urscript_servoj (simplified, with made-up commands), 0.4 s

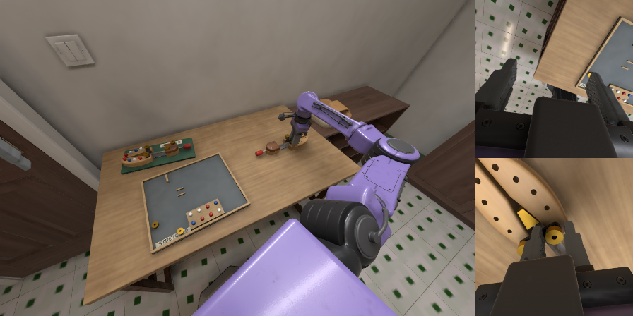R joints 127 97 51 82 -60 -106 147, 391 -643 56, 0 0 -100, -80 59 0, 28. L joints 142 9 17 58 16 -106 43, 600 240 317, 0 0 -100, 0 -100 0, 94. Torso joints 645. Base. Head -39 49. Camera 111 -49 599, 51 -41 -75, -63 -78 0
right: servoj([2.2191, 1.6850, 0.8946, 1.4251, -1.0463, -1.8534, 2.5596])
right: rq_move(178)
left: servoj([2.4844, 0.1649, 0.3026, 1.0055, 0.2763, -1.8531, 0.7484])
left: rq_move(0)
set_torso([0.645])
set_base([0.000, 0.000, 0.0000])
set_head([-0.6812, 0.8513])

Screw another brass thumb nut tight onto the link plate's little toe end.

right: servoj([2.3298, 1.6949, 0.8050, 1.4236, -1.0531, -1.8796, 1.9289])
left: servoj([2.4843, 0.1646, 0.3028, 1.0039, 0.2773, -1.8550, 0.7492])
set_base([0.000, 0.000, 0.0002])
set_head([-0.6802, 0.8513])
